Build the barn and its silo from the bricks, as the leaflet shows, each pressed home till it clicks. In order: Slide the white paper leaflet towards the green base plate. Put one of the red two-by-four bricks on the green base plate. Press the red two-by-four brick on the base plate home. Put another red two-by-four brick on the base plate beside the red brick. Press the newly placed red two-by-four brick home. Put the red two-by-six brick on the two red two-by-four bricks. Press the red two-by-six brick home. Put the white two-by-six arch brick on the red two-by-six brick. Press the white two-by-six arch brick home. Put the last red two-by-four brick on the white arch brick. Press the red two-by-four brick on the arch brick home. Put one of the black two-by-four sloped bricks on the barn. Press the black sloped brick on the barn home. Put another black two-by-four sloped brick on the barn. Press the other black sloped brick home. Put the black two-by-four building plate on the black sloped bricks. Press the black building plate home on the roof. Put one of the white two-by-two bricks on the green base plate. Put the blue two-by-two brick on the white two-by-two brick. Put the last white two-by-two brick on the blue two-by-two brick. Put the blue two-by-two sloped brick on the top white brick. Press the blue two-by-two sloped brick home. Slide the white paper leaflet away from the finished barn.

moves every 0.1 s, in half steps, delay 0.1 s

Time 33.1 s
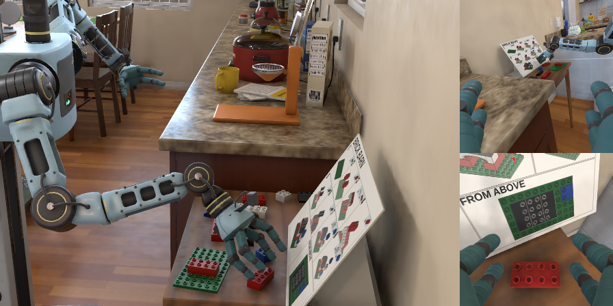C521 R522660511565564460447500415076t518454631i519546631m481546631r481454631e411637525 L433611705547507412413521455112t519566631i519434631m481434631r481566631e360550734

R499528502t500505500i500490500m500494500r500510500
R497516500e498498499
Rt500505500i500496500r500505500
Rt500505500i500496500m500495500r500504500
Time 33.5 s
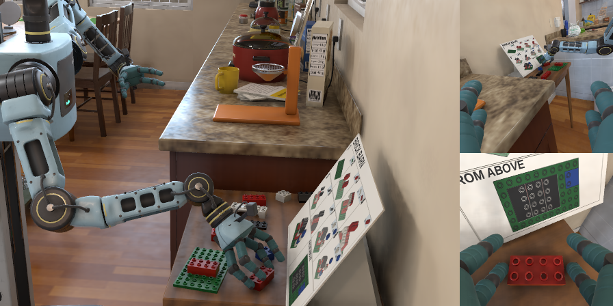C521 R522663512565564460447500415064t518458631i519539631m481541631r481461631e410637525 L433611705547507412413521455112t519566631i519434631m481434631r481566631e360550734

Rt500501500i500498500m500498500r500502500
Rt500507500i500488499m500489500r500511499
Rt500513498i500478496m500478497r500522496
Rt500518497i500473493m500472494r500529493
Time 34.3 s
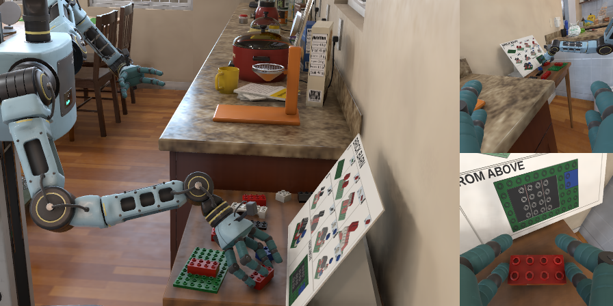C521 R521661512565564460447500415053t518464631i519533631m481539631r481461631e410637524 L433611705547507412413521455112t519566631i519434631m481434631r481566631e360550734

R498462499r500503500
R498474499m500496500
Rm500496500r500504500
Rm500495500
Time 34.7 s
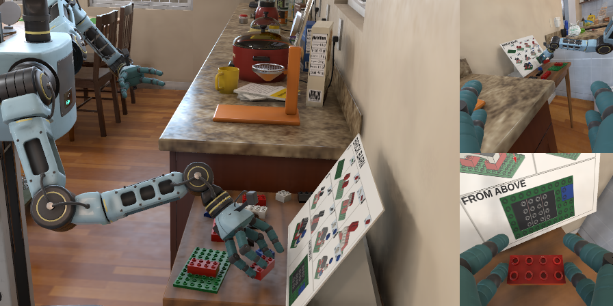C521 R521657512565564460447500415057t518463631i519536631m481538631r481461631e411636524 L433611705547507412413521455112t519566631i519434631m481434631r481566631e360550734

Rr500505500
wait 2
R496498502500496500500r500506499
R493496505500488500500m500494499
R488494508500478500500
R483492512500466500500r500507500
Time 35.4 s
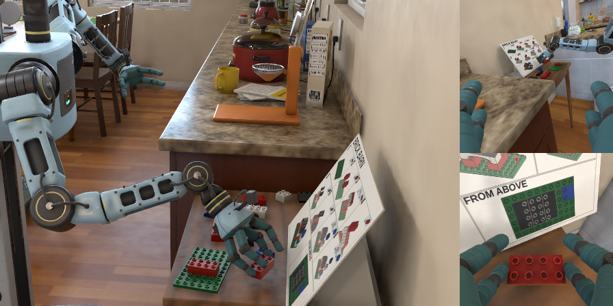C521 R521656512567564462451500413057t518463631i519536631m481538631r481462631e409636522 L433611705547507412413521455112t519566631i519434631m481434631r481566631e360550734

R477490515500460500500e457480452
R475490518503454500500
R475490518503454500500m500493500
R475490518503452500500r500508500
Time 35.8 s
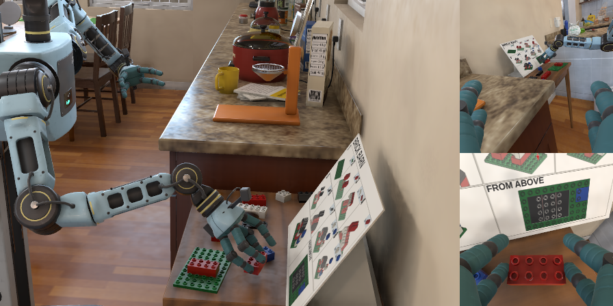C521 R518655515573564478471500404057t518463631i519536631m481538631r481462631e402632515 L433611705547507412413521455112t519566631i519434631m481434631r481566631e360550734

R475490518500452500500
R475492518500452500500
R475492518500452500500m500492499
R476494519500452500500r500508499
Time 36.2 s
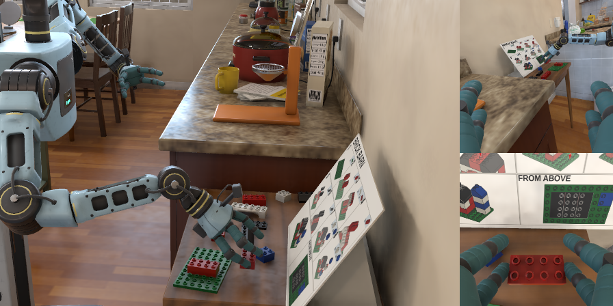C521 R514654519577564498498500400057t518463631i519536631m481538631r481462631e396626507 L433611705547507412413521455112t519566631i519434631m481434631r481566631e361550734

R476494519500452500500m500491499
R475496518500452500500r500509499e486448460
R475496518501452498500
R475496518501452498500
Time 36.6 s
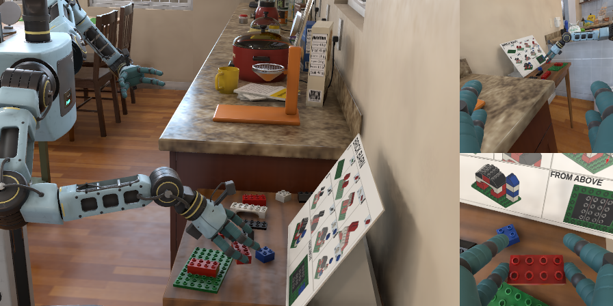C521 R510653523574564518524500403057t518463631i519536631m481538631r481462631e393619501 L433611705547507412413521455112t519566631i519434631m481434631r481566631e361550734

R475498518503452500500m500490500
R475498518502452501500
R475500518500452500500r500510498
R475500518500452500500
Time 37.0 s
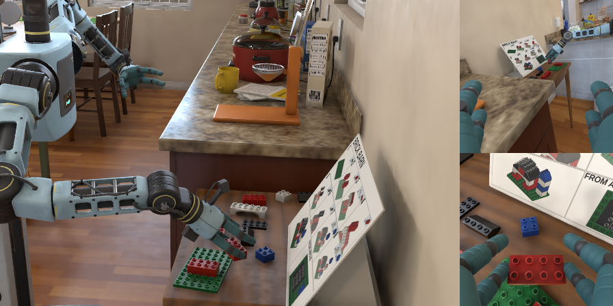C521 R506653527567564538549500413057t518463631i519536631m481538631r481462631e393616499 L433611705547507412413521455112t519566631i519434631m481434631r481566631e360550734

R475502518500454500500m500489499r500510499
R475502518500454500500r500510499
R475504521500452500500
R475504521501452498500
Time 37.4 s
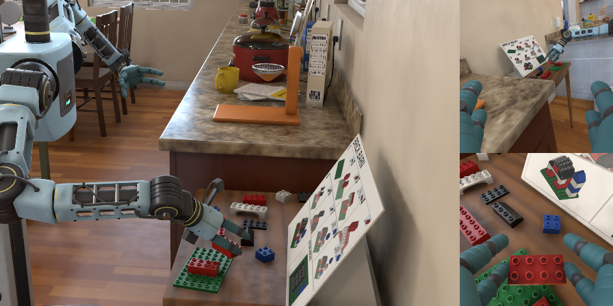C521 R502653530555564554570500429057t518463631i519536631m481538632r481463631e396617500 L433611705547507412413521455112t519566631i519434631m481434631r481566631e360550734

R475504521503452500500m500488498r500511499
R474504520503452500500
R475506518500454500500
R475508518500454500500
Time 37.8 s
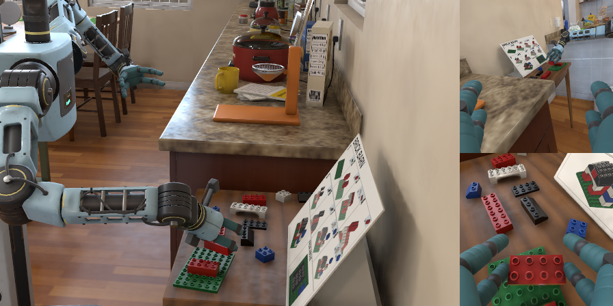C521 R497654534538563567587500451057t518463631i519536631m481537631r481462631e401618502 L433611705547507412413521455112t519566631i519434631m481434631r481566631e360550734

R478514518500460500500m500488498
R481518513500466500500
R487522510500478500500r500512499
R492520506500486500500
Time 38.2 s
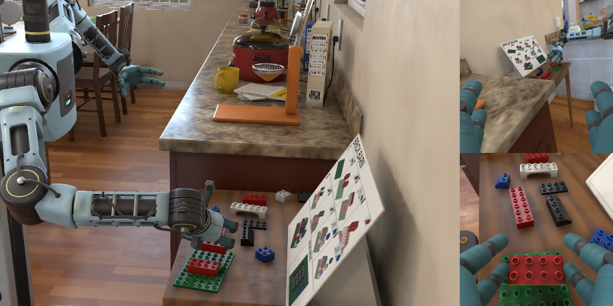C521 R494657536522563574596500471057t518463631i519536631m481537631r481462631e406619504 L433611705547507412413521455112t519566631i519434631m481434631r481566631e360550734

R496514502m500487498
Rr500513499
Rm500487499
hold
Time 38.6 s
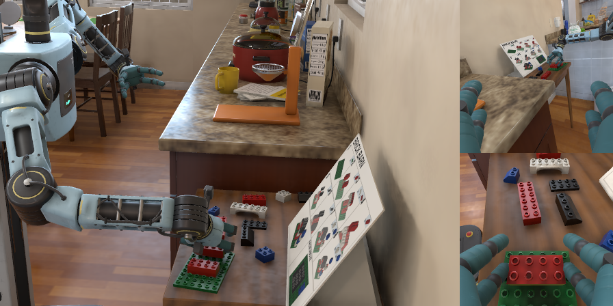C521 R493659537519563575597500476057t518463631i519536631m481537631r481462631e407620505 L433611705547507412413521455112t519566631i519434631m481434631r481566631e360550734

Rr500514499
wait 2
R500502500r500514499
R500504500500502500500m500486499
R500506500
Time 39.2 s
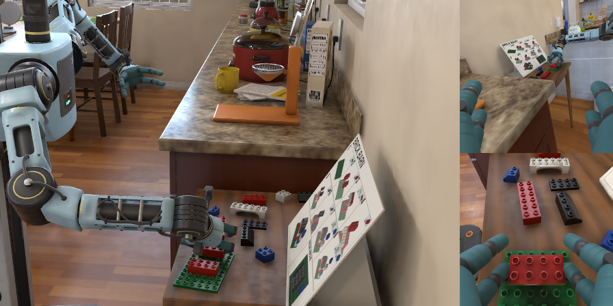C521 R494660537519563575597500475057t518463631i519536631m481538631r481463631e407620505 L433611705547507412413521455112t519566631i519434631m481434631r481566631e360550734

R500508500
R498508499
R497506500t500490500i500510500m500496500r500504500
R497504500m500498500r500502500
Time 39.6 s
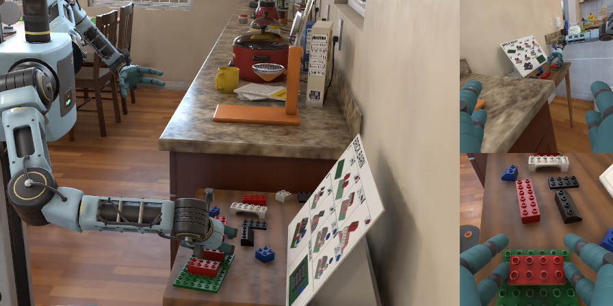C521 R494661537520563575597500475060t518461631i519538631m481538631r481462632e407620505 L433611705547507412413521455112t519566631i519434631m481434631r481566631e360550734

Rm500500501r500500501
Rm500501500r500499500
Rm500502500r500497500
Rm500503500r500496500
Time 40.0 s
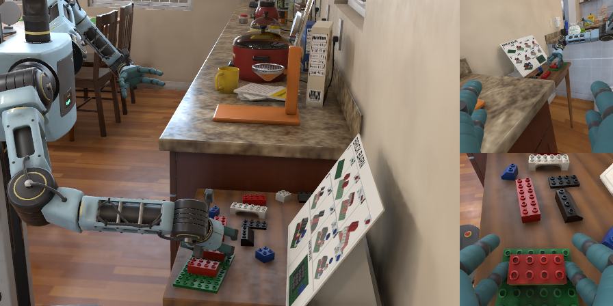C521 R494661537520563575597500475076t518453631i519546631m481540632r481461632e407621505 L433611705547507412413521455112t519566631i519434631m481434631r481566631e360550734

Rm500505499r500494499
Rm500505499r500494499
Rm500505499
Rm500503500
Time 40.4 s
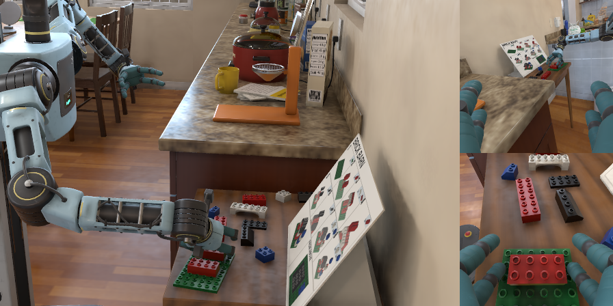C521 R494661537520563575597500475076t518453631i519546631m481545631r481454631e407621505 L433611705547507412413521455112t519566631i519434631m481434631r481566631e360550734

hold
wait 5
R497486500
R497474500
R486464504
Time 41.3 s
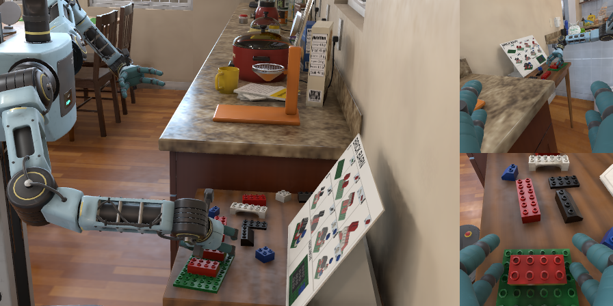C521 R493660537520563575597500474076t518453631i519546631m481547631r481454631e407620505 L433611705547507412413521455112t519566631i519434631m481434631r481566631e360550734

R472466509
R450476514497500500500
R436488518
R443504516e448482478
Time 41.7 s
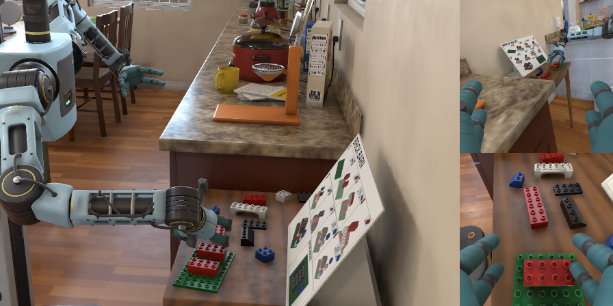C521 R487656539520565574597499474076t518453631i519546631m481547631r481454631e400618501 L433611705547507412413521455112t519566631i519434631m481434631r481566631e360550734

R460516511
R481526505
R492530504
R497530503
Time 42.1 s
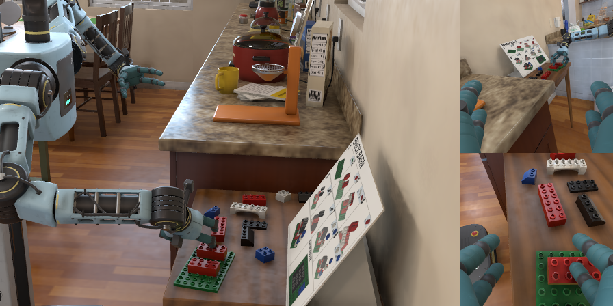C521 R483658540520564574597499474076t518453631i519546631m481547631r481454631e395617500 L433611705547507412413521455112t519566631i519434631m481434631r481566631e361550734

R497534503
R497534503
R500532503m500499501
R500522503
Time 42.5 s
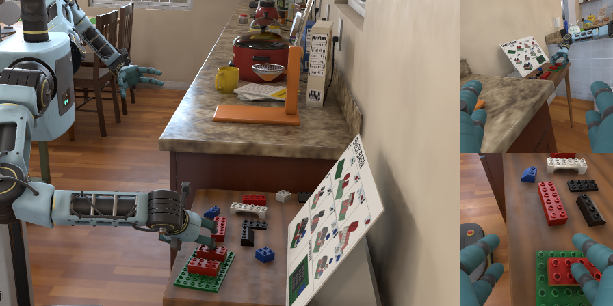C521 R482660541523564573596495474076t518453631i519546631m481548630r481454631e394618500 L432611706547507412413521455112t519566631i519434631m481434631r481566631e361550734

R502506501m500498502
R501484498
R505466497
R518458494m500497502
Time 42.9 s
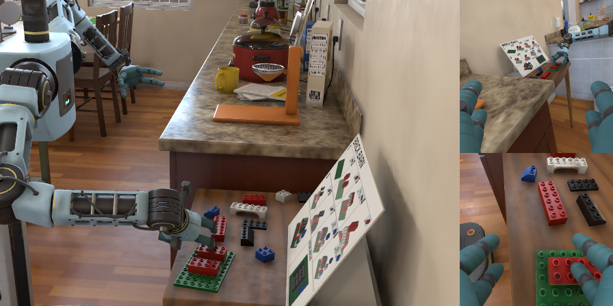C521 R483658540521565573597498474076t518453631i519546631m481547631r481454631e395617500 L433611705547507412413521455112t519566631i519434631m481434631r481566631e360550734

R532460490m500499500
R545474485
R554484484m500501499
R543494488
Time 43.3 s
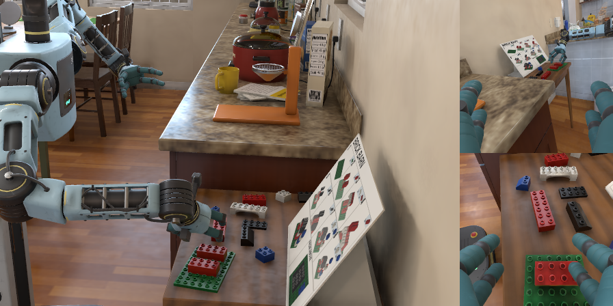C521 R489653539519564574597500475076t518453631i519546631m481546631r481454631e402616501 L433611705547507412413521455112t519566631i519434631m481434631r481566631e360550734

hold
R507498498
hold
hold
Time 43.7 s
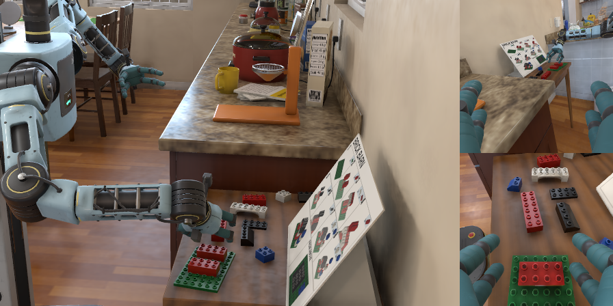C521 R492653538519564574597500475076t518453631i519546631m481547631r481454631e405617502 L433611705547507412413521455112t519566631i519434631m481434631r481566631e360550734

hold
R501498511500498500500
R503494525500496500500t500507500i500494500m500494500r500507500
R507488552500492500500t500513500i500488500m500488500r500513500
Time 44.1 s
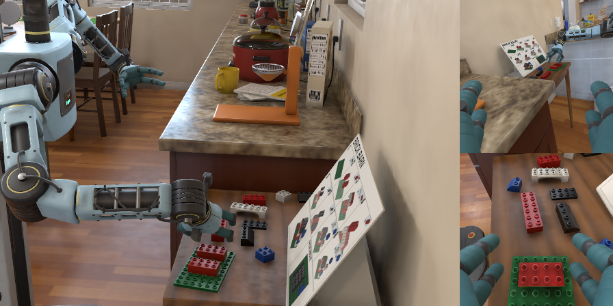C521 R493652539519564574597500475075t518455631i519545631m481546631r481455631e406617502 L433611705547507412413521455112t519566631i519434631m481434631r481566631e360550734

R512484574500488500500t500513500i500488500m500488500
R515488592500484500500t500505500i500489500m500488500r500511500
R516492604500484500500t500505500i500495500m500495500r500505500
R516502604500484500500t500501500i500499500m500499500r500501500
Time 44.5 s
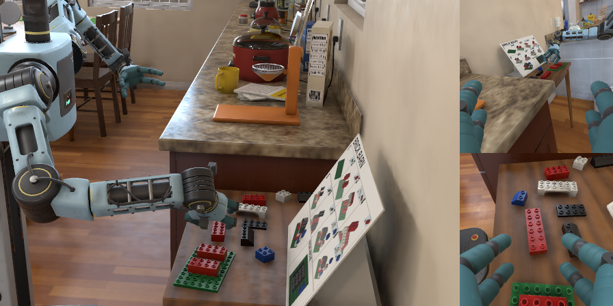C521 R495651553513565575599500483051t518466631i519533631m481533631r481468631e412620507 L433611705547507412413521455112t519566631i519434631m481434631r481566631e360550734

R516508598500484500500t500507500i500492499m500492499r500508499
R511510578500488500500t500501500i500499500m500499500r500501500
R509508556501492498500t500507499i500489498m500489498r500510498
R503504531t500499500i500501500m500501500r500498500
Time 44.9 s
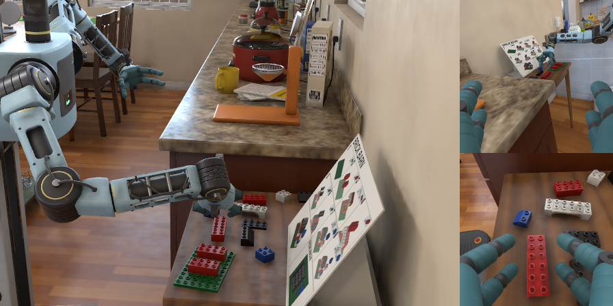C521 R497652567507565576600501491042t518471631i519529631m481529631r481472631e418623513 L433611705547507412413521455112t519566631i519434631m481434631r481566631e360550734

R501500514501498498500
hold
hold
hold
R497512500500498500500
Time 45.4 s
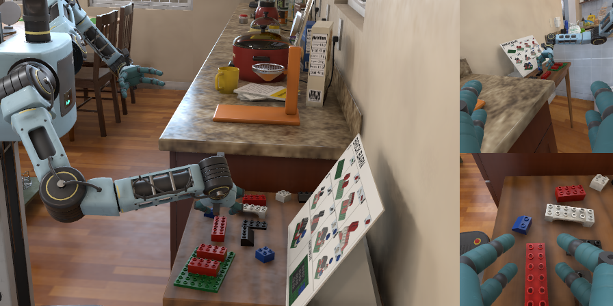C521 R498652569506564576600500492044t518470631i519530631m481530631r481470631e419623514 L433611705547507412413521455112t519566631i519434631m481434631r481566631e360550734

R496526502
R496546505
R496556505500498500500
R497550503
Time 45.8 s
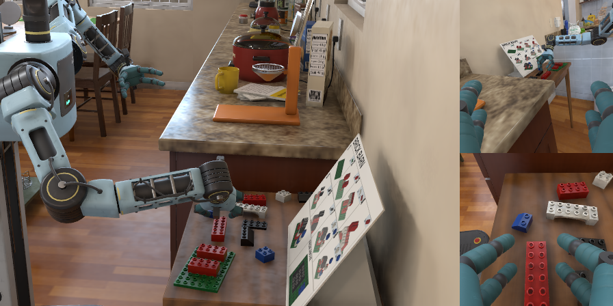C521 R497657570505564576600500493044t518469631i519530631m481530631r481470631e419625515 L433611705547507412413521455112t519566631i519434631m481434631r481566631e360550734

R497538500t500506500i500496500m500496500r500505500
R498522499t500510500r500510500
R498512499t500505500i500496500m500495500r500506500
Rt500505500i500496500m500496500r500504500
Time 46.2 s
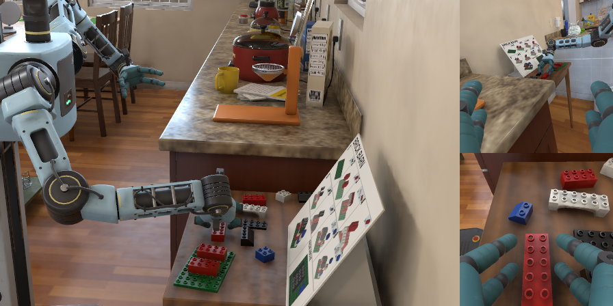C521 R497663570505564576600501493035t518476631i519527631m481527631r481475631e419626517 L433611705547507412413521455112t519566631i519434631m481434631r481566631e360550734

Ri500496500m500496500r500503500
Ri500496500m500496500
Rt500499500i500499500m500499500r500500501
Rt500503499i500495499m500494499r500506499
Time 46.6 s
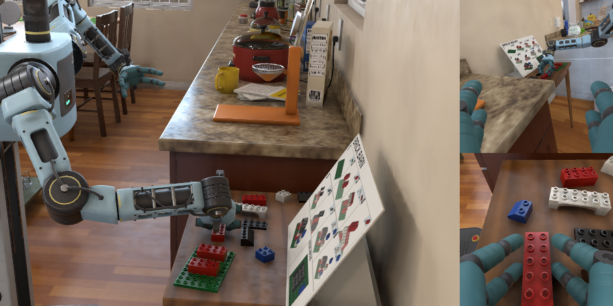C521 R497664570505564576600500493028t518479631i519523631m481524631r481477631e419626517 L433611705547507412413521455112t519566631i519434631m481434631r481566631e360550734

R498498499t500508497i500488496m500487496r500513496
R498488499t500513495i500481493m500480493r500520492
R498476499t500509497i500486495m500482494r500518493
R498464499t500493503i500507504m500498501r500500501
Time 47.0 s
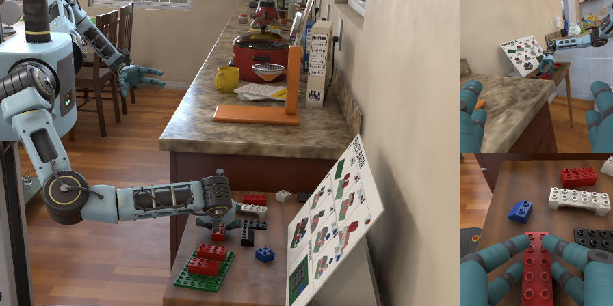C521 R497662570505564576600500493002t519490627i519508626m481522631r481480630e419626516 L433611705547507412413521455112t519566631i519434631m481434631r481566631e360550734

R498458499i500513505
R498466499i500512505
Rm500497500
Rm500496499
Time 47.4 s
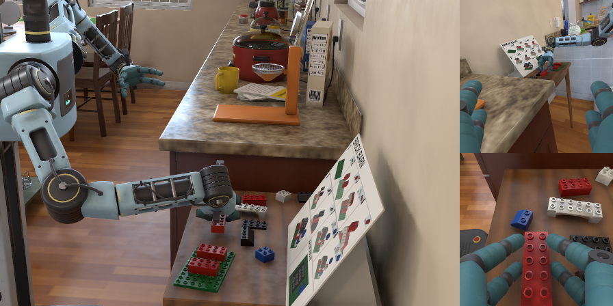C521 R497657570505565576600500493024t518480631i519519631m481522632r481477632e419625515 L433611705547507412413521455112t519566631i519434631m481434631r481566631e360550734

Rr500503499
Rm500496499r500504499
Rm500496499
R498498493r500505499
R496492479500502500500
R497484453500506500500m500495499
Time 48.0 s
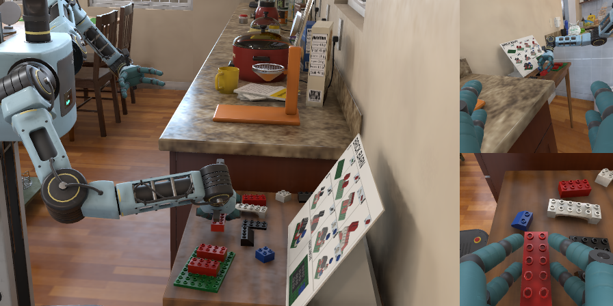C521 R497656569505564576600500493025t518479631i519520631m481522632r481477632e419624515 L433611705547507412413521455112t519566631i519434631m481434631r481566631e360550734

R495474424500510500500m500495498r500506498
R494470397500512500500e471468456
R492472380500514500500
R493478373500516500500m500494498r500506498
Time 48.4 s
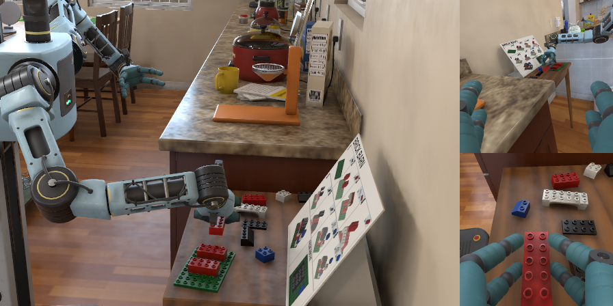C521 R497652554510564576599500487025t518479631i519520631m481522631r481478631e415620508 L433611705547507412413521455112t519566631i519434631m481434631r481566631e360550734

R493488373500516500500
R494500384500514500500r500507498
R493512401500512500500m500493499
R495518427
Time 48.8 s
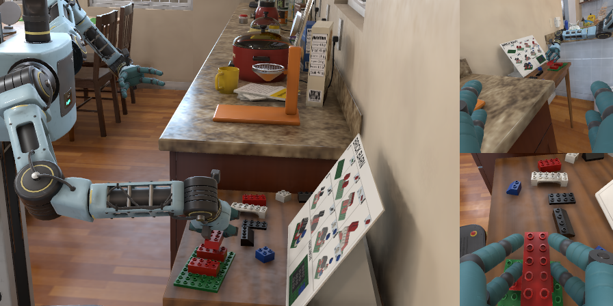C521 R496651535516564575598500478025t518479631i519520631m481522631r481478631e411616504 L433611705547507412413521455112t519566631i519434631m481434631r481566631e360550734

R497522456498506499500
R496518479r500508498
R498510493m500492498
hold
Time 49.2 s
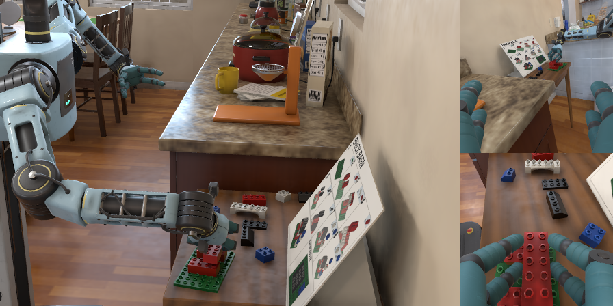C521 R496655529519564574597500476025t518479631i519520631m481522632r481478631e411616504 L433611705547507412413521455112t519566631i519434631m481434631r481566631e360550734

hold
Rm500491497
Rr500509498
hold
R497502500500502500500
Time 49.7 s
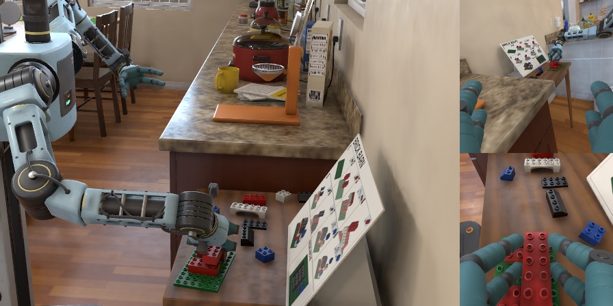C521 R496655529519564574597500476025t518479631i519520631m481521631r481478631e411616504 L433611705547507412413521455112t519566631i519434631m481434631r481566631e360550734

Rm500491497
R497504500500504500500r500510497
R498504499
R498506499
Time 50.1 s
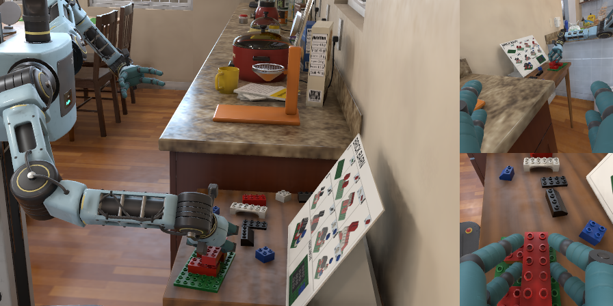C521 R496655529520565574597500474025t518479631i519520631m481521631r481478631e410616503 L433611705547507412413521455112t519566631i519434631m481434631r481566631e360550734

R498506499r500511497
R497508500m500490497
R499506502t500494500i500507500m500496498r500505498
Rt500490500i500511500m500502498r500499498
